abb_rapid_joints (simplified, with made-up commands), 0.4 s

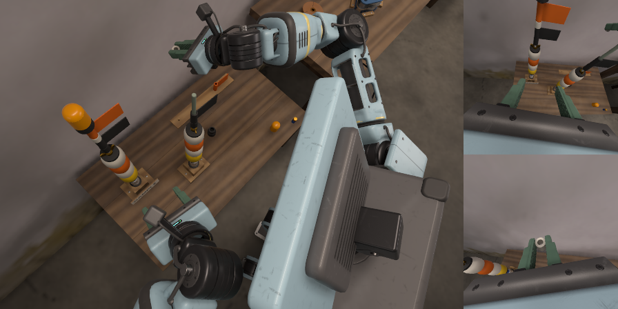R joints 145 49 -91 105 61 -72 -119, 653 -247 1104, 82 -1 -57, 0 -100 1, 19. L joints 128 35 -52 123 77 -100 -124, 482 101 1127, 63 -31 -71, -44 -90 0, 60. Torso joints 329. Base. Camera 390 144 1698, 3 -33 -94, -89 -44 13
T_ROB_R: MoveAbsJ [145.0,49.2,-91.2,105.3,61.4,-71.9,-119.3], v10, fine, tool0;
T_ROB_R: g_MoveTo 18.6;
T_ROB_L: MoveAbsJ [127.6,34.8,-51.7,123.1,76.8,-100.2,-123.9], v10, fine, tool0;
T_ROB_L: g_MoveTo 60.4;
Set_torso [328.5];
Set_base [0.0,0.0,0.0];

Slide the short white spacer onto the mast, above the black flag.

T_ROB_R: MoveAbsJ [149.3,48.0,-83.6,106.3,76.2,-70.3,-133.4], v300, fine, tool0;
T_ROB_R: g_MoveTo 13.7;
T_ROB_L: MoveAbsJ [127.6,34.8,-51.7,123.1,76.7,-100.2,-123.9], v10, fine, tool0;
Set_base [-0.1,0.1,0.0];
